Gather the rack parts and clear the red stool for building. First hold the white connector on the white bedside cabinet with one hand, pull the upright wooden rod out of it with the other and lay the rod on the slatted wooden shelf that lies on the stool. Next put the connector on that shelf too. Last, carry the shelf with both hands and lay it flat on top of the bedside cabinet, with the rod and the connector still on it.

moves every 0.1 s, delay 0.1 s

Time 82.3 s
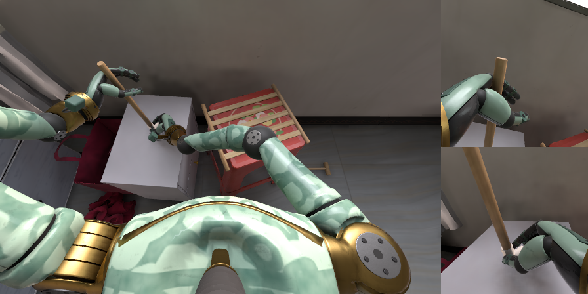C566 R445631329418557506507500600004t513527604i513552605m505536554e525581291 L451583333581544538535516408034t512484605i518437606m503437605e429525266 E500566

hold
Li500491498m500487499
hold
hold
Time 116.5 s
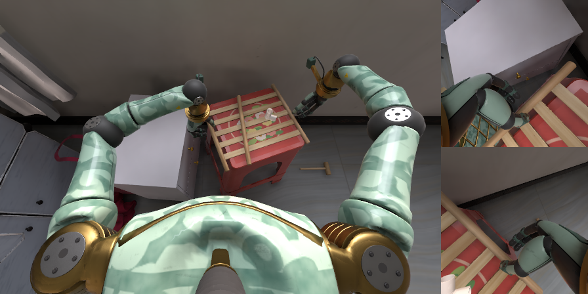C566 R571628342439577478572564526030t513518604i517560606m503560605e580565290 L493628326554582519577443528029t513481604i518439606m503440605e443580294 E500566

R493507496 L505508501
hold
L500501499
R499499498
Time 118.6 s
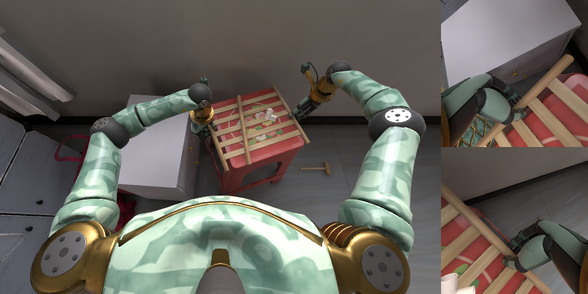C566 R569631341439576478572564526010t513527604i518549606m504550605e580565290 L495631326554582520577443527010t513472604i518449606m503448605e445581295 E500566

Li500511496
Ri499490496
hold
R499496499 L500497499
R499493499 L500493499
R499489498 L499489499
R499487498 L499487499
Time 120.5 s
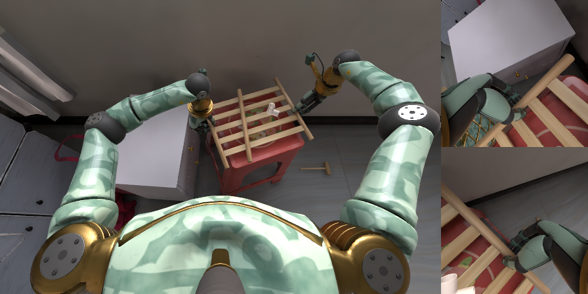C566 R569623341439576478572564526010t513526604i518549605m504549605e581561289 L495623327554582520577443527010t513472604i518450606m503449605e444577295 E500566

R489499496500501500500 L490499499500501500500
R478499493500503500500 L478499500500502500500
R467498490500504500500 L466499501500504500500e475501492
R460498488500505500500 L459499502499505500500e472502489
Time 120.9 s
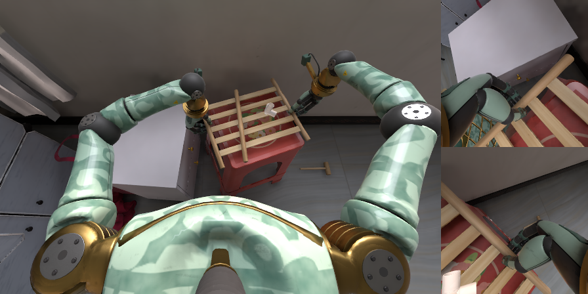C566 R564623340439577479572564525010t513527604i518549605m504550605e582559288 L491623327554582519578443526010t513472604i518449606m503449605e440577294 E500566

R457499487500505500500 L456499503499505500500e470500486
R457499487499505501500 L455499503500506500500e473499486
R456499487499506501500 L456498502500506500500
R456499487500506501500 L456499502500506500500t502488496
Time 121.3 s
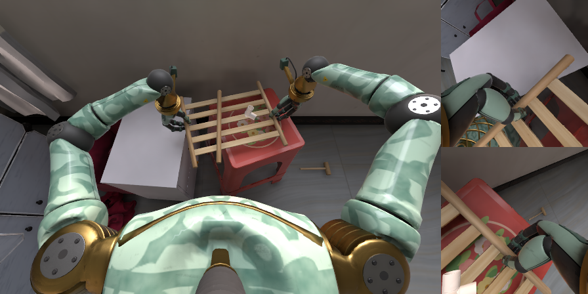C566 R547623335438577484574564519010t513527604i518549605m504550605e579555289 L472623328556582514579443521010t513472604i518449606m503449605e428577288 E500566

R456499487500505501500 L456499502500506501500
R456499487499505501500 L456499502500505501500
R456499487499506501500 L457500503500505500500
R457500487500506500500 L457500503500506500500
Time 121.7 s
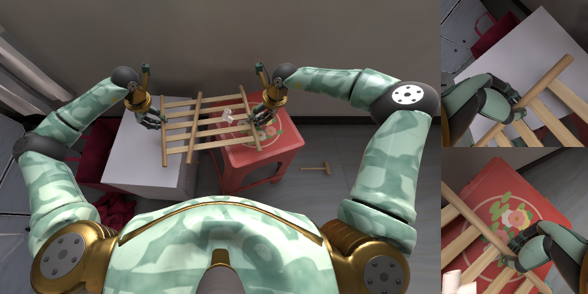C566 R528623330436576488575565512010t513527604i518550605m504550605e571552292 L453622329556582509581443514010t513472604i518449606m503448605e418575281 E500566

R457501487500505500500 L457500502500506501500
R456501488500505501500 L457500502500505501500
R456500488500506501500 L458500502500505501500
R457501488500506501500 L458501502501506501500
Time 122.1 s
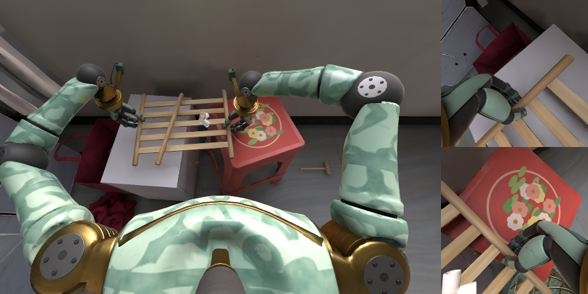C566 R509623325436576494576564506010t513527604i518550605m504550605e559550295 L434623330557582504582443508010t513472604i518449606m503448605e413573276 E500566

R457504487500505501500 L459504502501506500500
R458508488500505501500 L461507503500506500500
R463512489500505501500 L466511503500505501500
R470514490500505501500 L472513502500504501500
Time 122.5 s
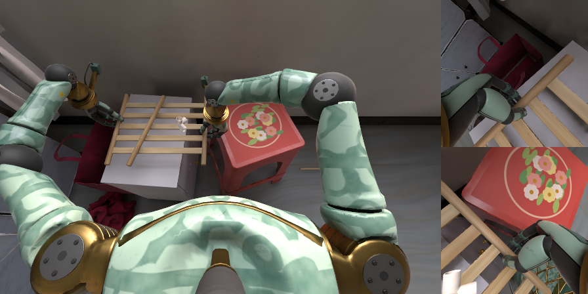C566 R490625320435576499576565499010t513527604i518550605m504550605e544553296 L416625331558582499582442501010t513472604i518449606m503449605e413572275 E500566

R476514492500504501500 L478514502500504501500
R482513494500503501500 L484513501501503501500
R491507496 L492508499501502501500
hold
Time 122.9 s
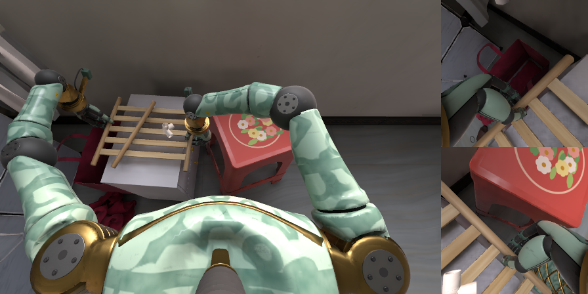C566 R479631317435576503576565494010t513527604i518550605m504550605e534558295 L406631332557582495582443496010t513472604i518449606m503449605e417574279 E500566

R501500499 L501499498500500501500
R501500499
hold
hold
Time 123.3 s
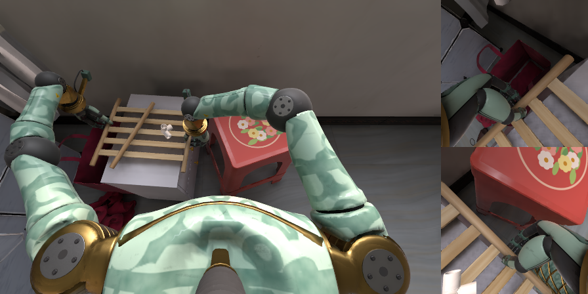C566 R478632316435576503576565494010t513527604i518550605m504550605e533559295 L405631332557582495582443496010t513472604i518449606m503449605e417575280 E500566

hold
R502500500 L503499498
R503500500 L504499497
hold
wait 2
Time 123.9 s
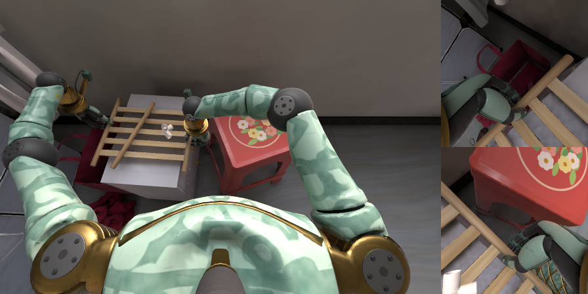C566 R479632316435576503576565494010t513527604i518550605m504550605e534559295 L405631332557582495582443496010t513472604i518449606m503449605e417575279 E500566

R501505499502500499500 L502504498502500500500
R500509498503500499500e492504498 L501509498503500499500
R500510498503500500500e492503498 L501510498503501499500
R500509498502501500500 L501509499
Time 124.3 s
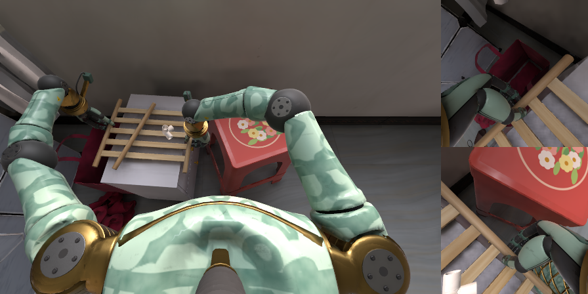C566 R479634316436576505576565496010t513527604i518550605m504550605e532559294 L405633332557582497582443495010t513472604i518449606m503449605e416576278 E500566

R501508499 L501507498501500500500
R501506499 L502505498
L502502498
R500501499t501509498i500493498m500496499 Lt501491497i499509497m501503499
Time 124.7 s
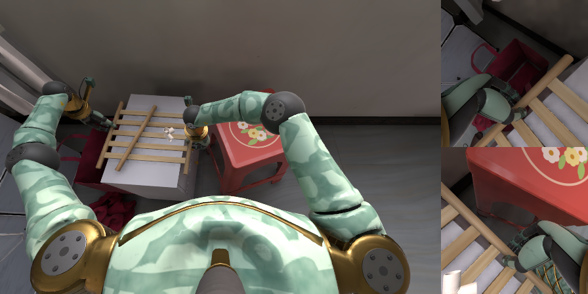C566 R479637316436576506576565496010t513527604i518549605m504550605e531560294 L405637332558582498581442493010t513472604i518449606m503449605e416577278 E500566

Rt500503499i500498499m500499499 Lt500497499i499503499m500501500
Rt500499500i500501500m500501500 Lt500501500i500499500m500499500
Rt500498500i500503500m500503500 Lt500502500i500498500m499498500
Rt500497500i500504500m500504500 Lt500503500i501497500m500497500
R501500499t500496500i500505500m500505500 Lt500504500i500496500m500496500
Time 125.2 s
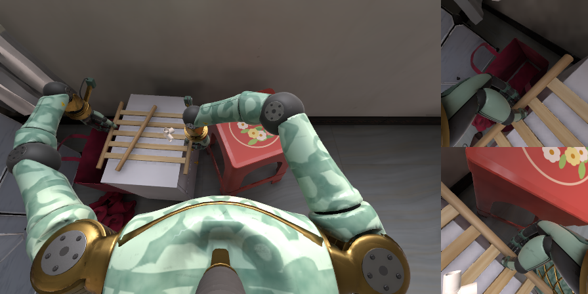C566 R478638317436576506576565496014t513525604i518551605m504551605e531561294 L405637332558582498581442493013t513474604i518448606m503447605e416577278 E500566

Rt500493500i500509500m500509500 Lt500508500i500492500m500493500
Rt500495500 Lm500494500
hold
hold
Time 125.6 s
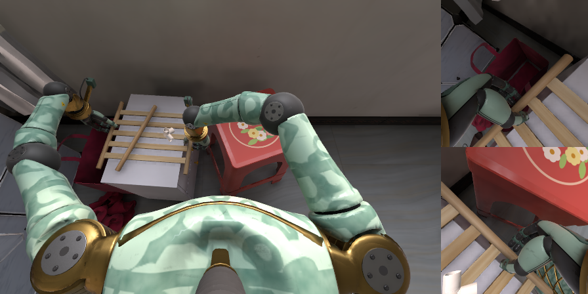C566 R478638316436576506576565496027t513519604i518559605m504559605e531561294 L405637332558582498581442493026t513480604i518441606m503441605e416577278 E500566

hold
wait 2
R506494498 L497494499
R511488498 L493488499
R513484498501500500500 L492483499
